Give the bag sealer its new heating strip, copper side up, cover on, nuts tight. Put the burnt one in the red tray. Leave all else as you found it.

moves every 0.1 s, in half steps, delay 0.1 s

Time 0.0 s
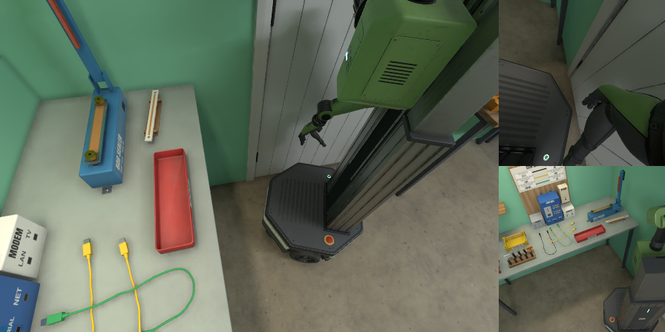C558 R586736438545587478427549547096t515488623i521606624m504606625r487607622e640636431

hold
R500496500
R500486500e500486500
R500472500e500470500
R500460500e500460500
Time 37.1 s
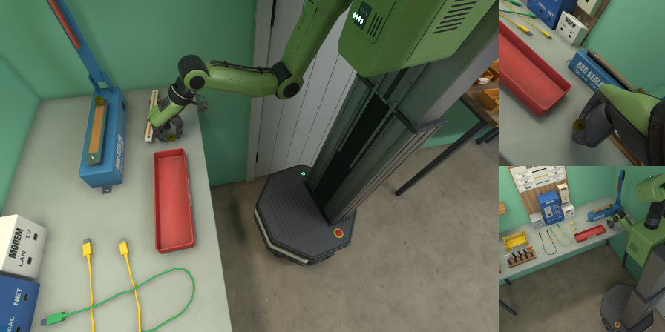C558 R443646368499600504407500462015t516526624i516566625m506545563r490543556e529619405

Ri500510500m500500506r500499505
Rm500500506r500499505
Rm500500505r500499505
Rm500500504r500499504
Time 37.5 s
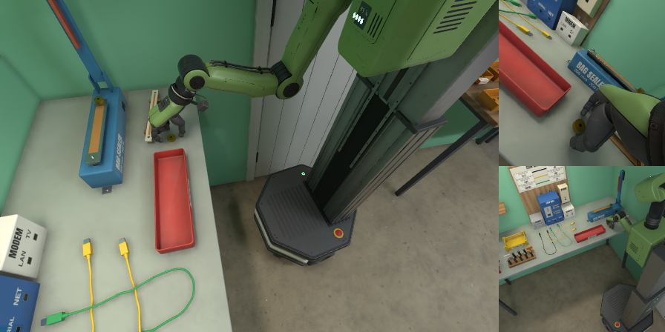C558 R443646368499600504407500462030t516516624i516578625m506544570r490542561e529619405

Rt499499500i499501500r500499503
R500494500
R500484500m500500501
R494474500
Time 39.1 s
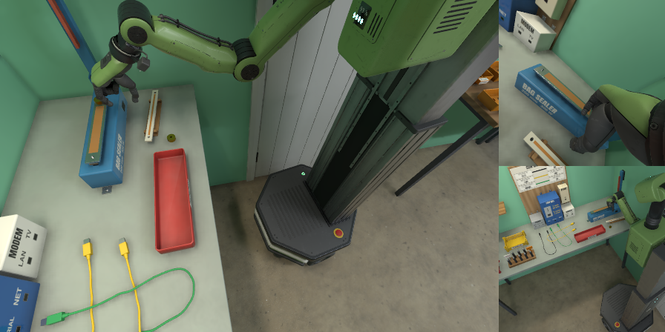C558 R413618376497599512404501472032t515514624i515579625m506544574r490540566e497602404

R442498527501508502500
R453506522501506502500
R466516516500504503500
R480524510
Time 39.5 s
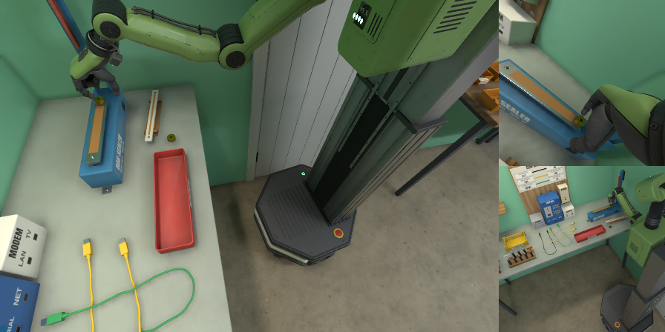C558 R400618382498599513402501478032t515514624i515579625m506544574r490540566e489594404

R491528505
R501522504500500500500
R508510503
R511500498
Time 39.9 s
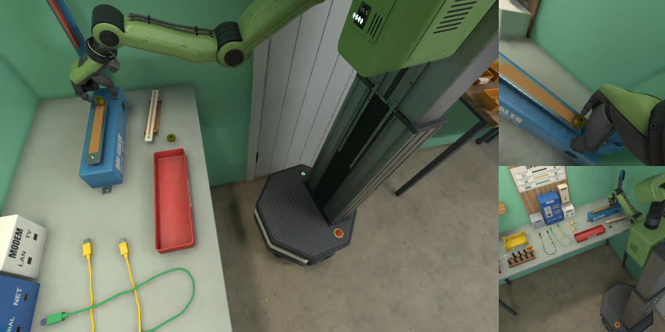C558 R397624383497599513402500479032t515514624i515579625m506544574r490540566e489594405

R514500488497500500500
R517500483
R521500487497500500500i501496500
R523500493i501495500
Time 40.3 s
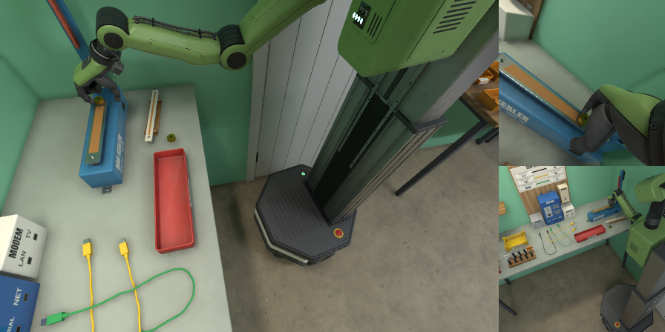C558 R399624382497599512402500479034t515514624i514583625m506544574r490540566e491596405

R524500500i501493500
R522500507502500499500
R520500514i500492499
R513500515503500500500
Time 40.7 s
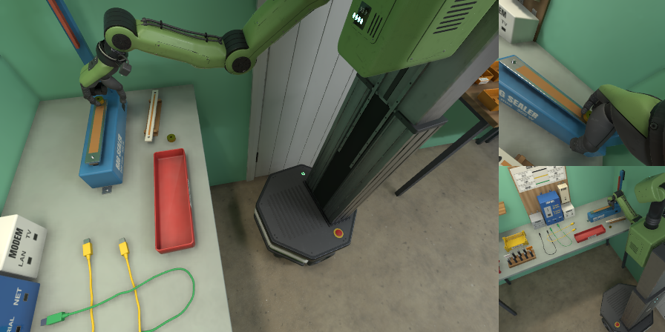C558 R404624381497599511402500479033t515514624i516582626m506544574r490540566e494599405

R505500512i499496500
Ri499501500
Ri499503500
Ri499504500
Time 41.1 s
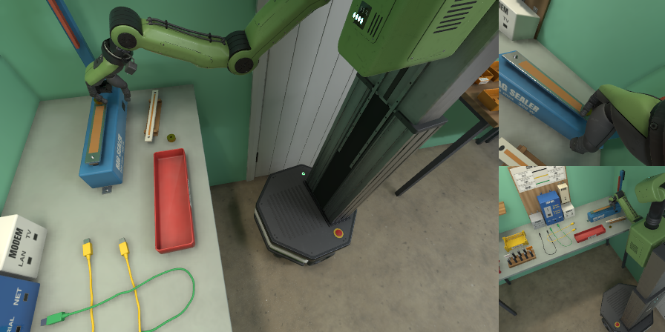C558 R406624383497599512402500479030t515514624i515575625m506544574r490540566e495600407

R500498506i500505501
R500498516503500500500i500506501
R497500521506500500500
R491500524i498506500
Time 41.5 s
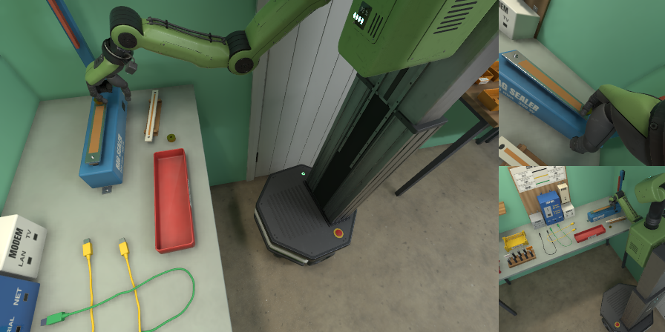C558 R406624384497599513402500479031t515514624i516576626m506544574r490540566e495600408

R484502522503502500500i498507500
R478502517503500500500i498509500
R475504508
R474504501500500500500i499511500
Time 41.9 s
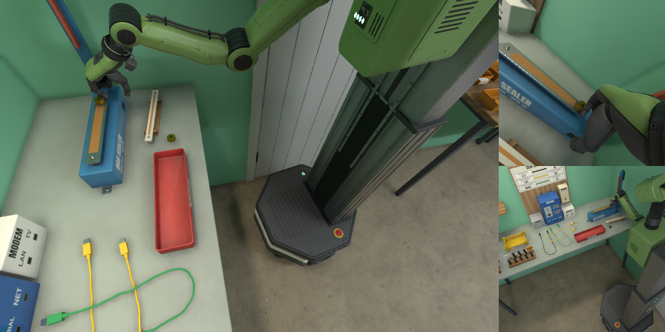C558 R404623388497599516402500479030t515514624i515574625m506544574r490540566e494599409

R475502493i499512500
R478502484497500500500i500510500
R484500479497500500500
R493500480496500498500i501496500
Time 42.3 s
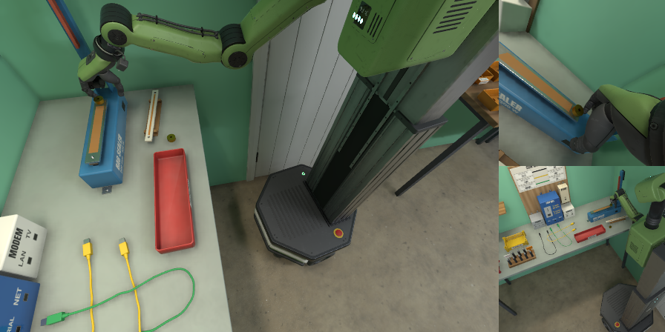C558 R399624387497599515402500479035t515514624i514586625m506544574r490540566e491596408

R501498480494500500500i501493500
R508500479i501493500
R513500481497500500500
R518500487497500500500i501495500
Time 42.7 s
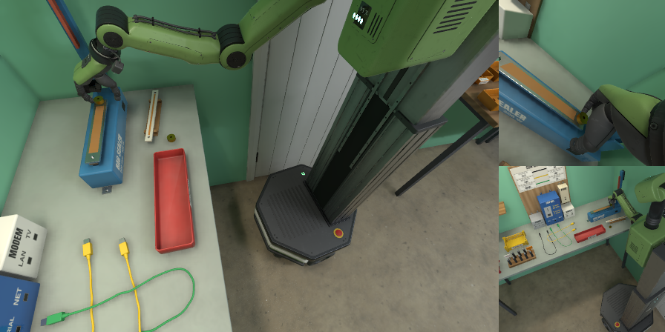C558 R399624383497599512402500479034t515514624i514583625m506544574r490540566e490595405

R523500493
R524500500i500495500
R522500507502500499500i500494500
R518500514
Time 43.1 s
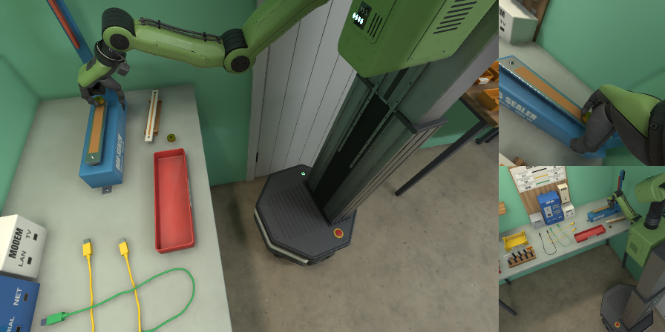C558 R403624380497599511402499479034t514514624i516582626m506544574r490540566e493598405

R513500521503500500500i499495499
R507500526506500500500
R500500527
R493500525504502502500i498501500
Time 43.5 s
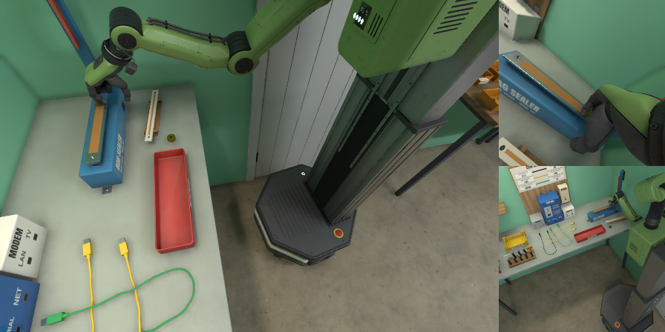C558 R406624383497599513402500479030t515514624i516575625m506544574r490540566e495600407

R486500523504502502500i498503501
R480502517i498506501
R477502510i499507501
R474502504i499509500
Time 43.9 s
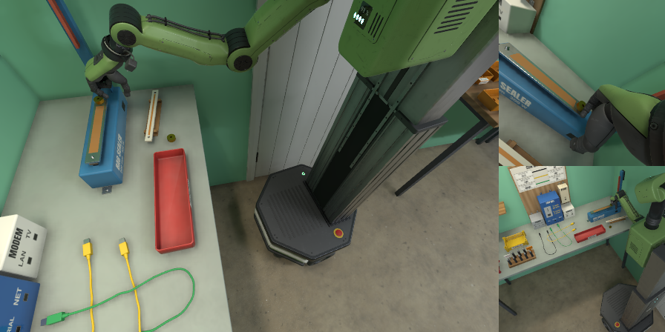C558 R404623388496599516402500479028t515514624i515572625m506544574r490540566e494599409

R475502496i499511501
R477502486499498498500i500511500
R484500479497498500500i501509500
R492500475496500498500
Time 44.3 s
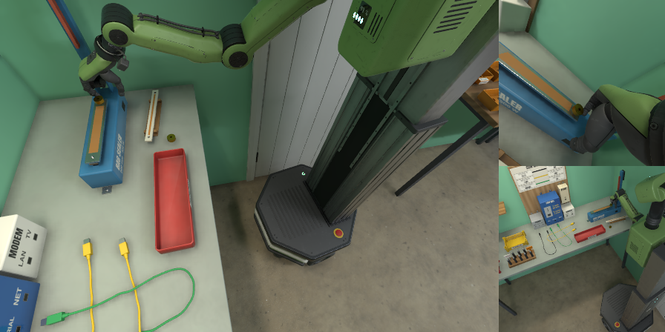C558 R399624388497599515402500479033t515514624i513581625m506544574r490540566e491596408

R500498479496500498500i501498500
R507498481494500500500i501495500
R512500484i500495500
R518500487497500500500i500495500
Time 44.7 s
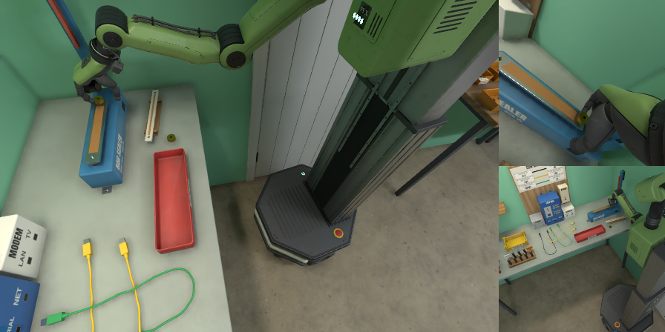C558 R399624382497599512402500479034t515514624i515583625m506544574r490540566e490595405

R522500492
R524498500i500494500
R521500508i500494500
R519500515503500500500
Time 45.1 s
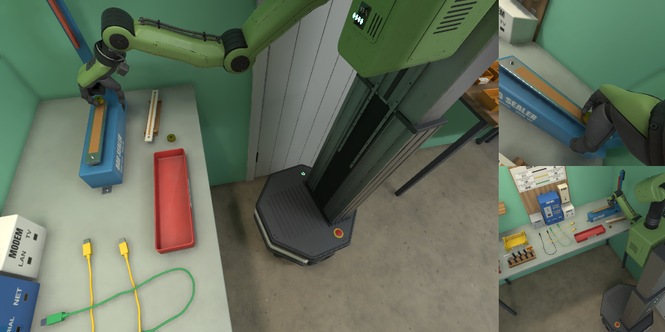C558 R403623380497599511402500479034t515514624i515582625m506544574r490540566e493598405

R513500521504500499500i499494500
R507500526506500500500
R500500527
R493500525504502502500i499502500
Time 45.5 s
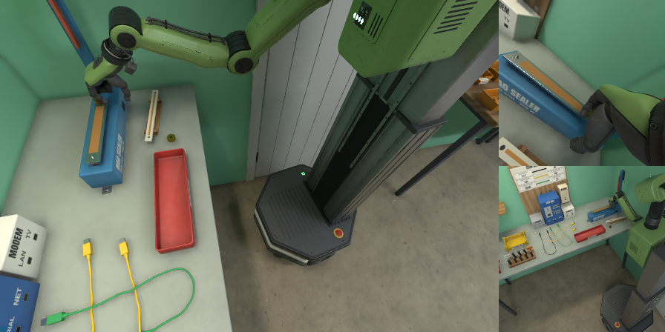C558 R406623383497599513402500479030t515514624i516575625m506544574r490540566e495600407

R486500520i499504500
R481500514503500500500i499505500
R477500510i499507500
R473502502i500509500
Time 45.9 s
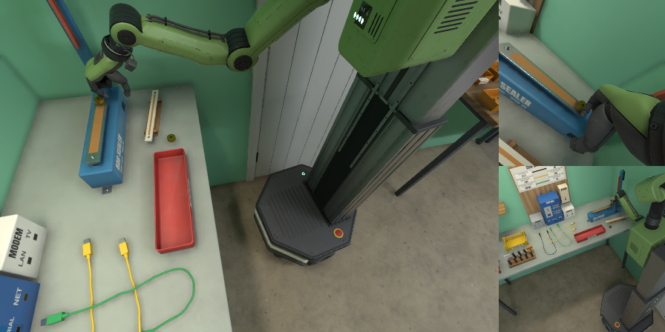C558 R404623388497599516402500479029t515514624i515572625m506544574r490540566e494599409

R475502493i500511500
R478502484497500500500i500511501
R484500479497500500500i501508501
R493498477496500498500
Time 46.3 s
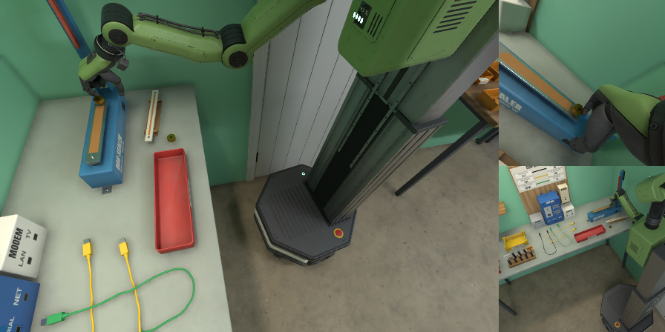C558 R399624388497599515402500480033t515514624i514582625m506544574r490540566e491596408

R500498476496500498500i501497500
R507498478i500495500
R512500484497500500500
R518500487497500500500i500496500
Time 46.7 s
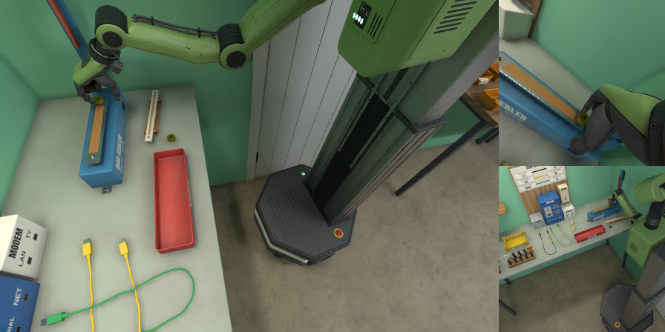C558 R399623382498599512402500479034t515514624i515583626m506544574r490540566e490595405

R522500492i500495499
R524500500i500494499
R522500507i500494499
R519500515503500500500
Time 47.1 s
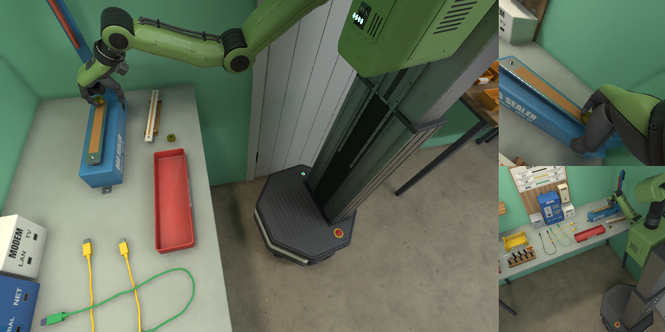C558 R403623380498599511402500479034t515514624i515582625m506544574r490540566e493598405

R513500521i499495500
R505500524504500502500
R500500527506500500500
R493500525506502500500
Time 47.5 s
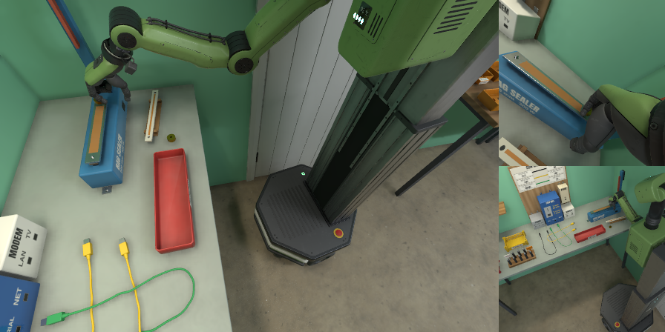C558 R406623383497599513402500479030t515514624i516575625m506544574r490540566e495600407

R486500523i498503501
R480500517503502500500i498505501
R477502510503500500500i499508501
R473502502i499509500
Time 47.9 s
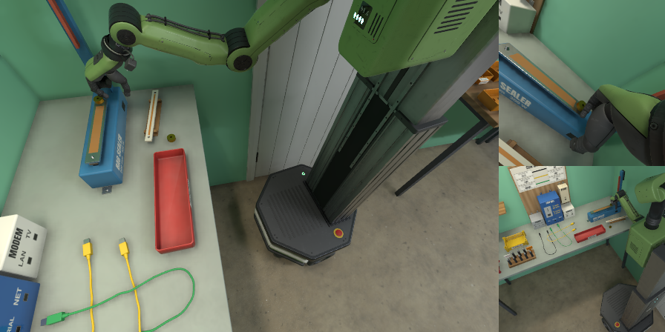C558 R404623388497599516402500480029t515514624i515572625m506544574r490540566e494599409

R473502494500500500500i500511500
R478502484497500500500i500511500
R486500478497500500500i501508500
R492498475496500498500
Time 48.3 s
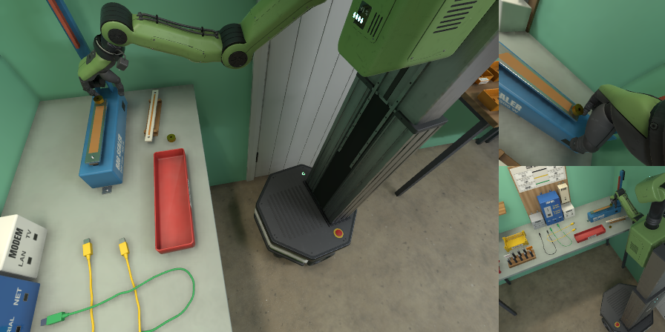C558 R399623387497599515402500480033t515514624i513582625m506544574r490540566e491596408

R495496483i501500500
Ri501498500
Ri500495500
hold
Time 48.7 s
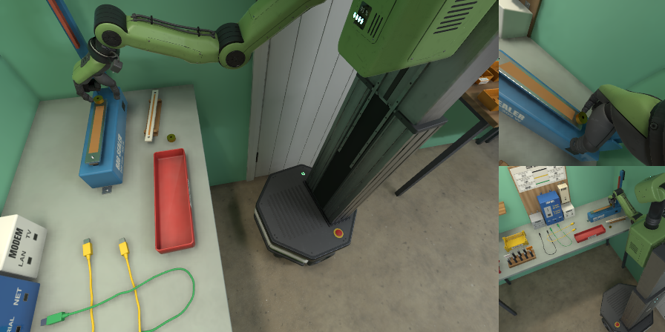C558 R398623384498599513402501479035t515514624i515584625m506544574r490540566e490594406

R502500499i500496500
R503500495498500501500i500496500
R508500488497500500500
R514500485i500496500
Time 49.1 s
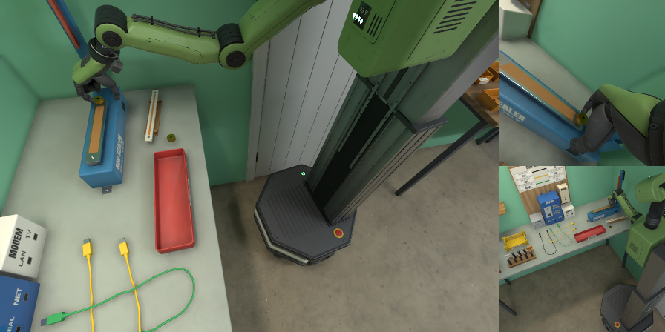C558 R398623383497599513402500479034t515514624i515582625m506544574r490540566e490595405

R521500487497500500500i500495500
R523500493i501494500
R524500500i501493500
R522500507i501492500
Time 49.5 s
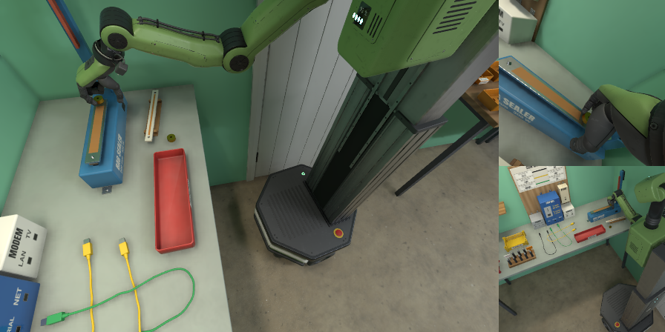C558 R402623380497599511402499479034t515514624i515582626m506544574r490540566e492597405

R520500514502500499500
R514500522504500499500i499495499
R507500523506500500500i499500499
R499500523i499503500
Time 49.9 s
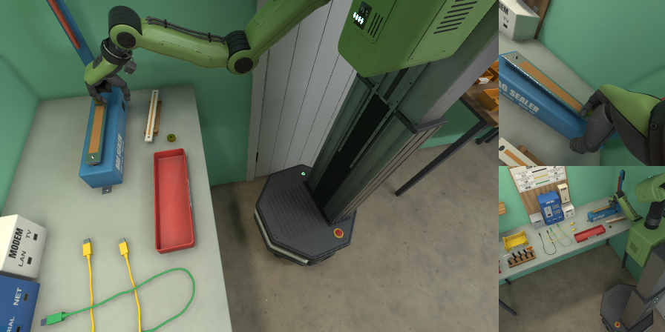C558 R406623383497599513402500479029t515514624i516574625m506544574r490540566e495600407

R493500522504502502500i499505501
R487500519i499506501
R481502514503500500500i499508500
R475502508i499509500
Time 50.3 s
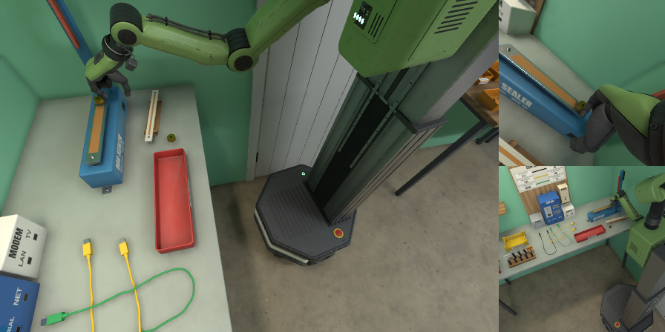C558 R405623388496599516402500479029t515514624i515573625m506544574r490540566e495600409

R474502501i499511500
R475502493i499512501
R478502484499500498500i500510500
R484500479496500498500i501506500
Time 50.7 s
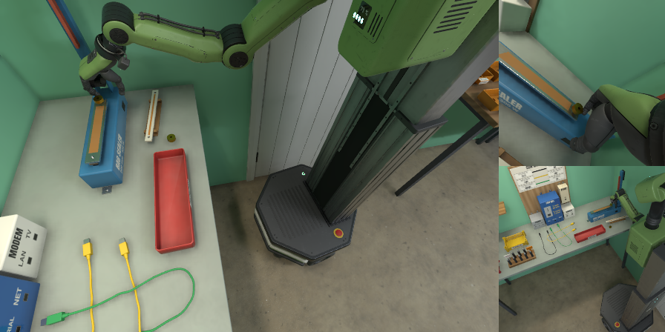C558 R400623388497599516402500479034t515514624i514583625m506544574r490540566e492597409

R493500477i501500500
R500498479496500501500i500495500
R507498481494500500500i500494500
R513500481
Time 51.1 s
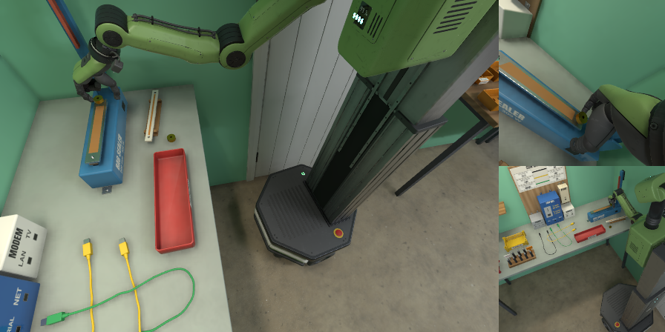C558 R398623383497599513402500479034t515514624i515583625m506544574r490540566e490595406

R519502486i501496500
R523500493499500498500i501495500
R524498500i500495500
R522500507i500494500
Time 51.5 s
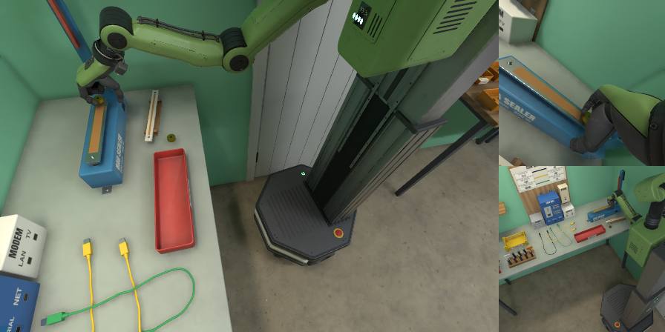C558 R402623380498599511402500479034t515514624i516583625m506544574r490540566e492597405

R518500514503500500500i500493500
R513500521504500502500i499494500
R508500525504500502500
R500500527506502500500
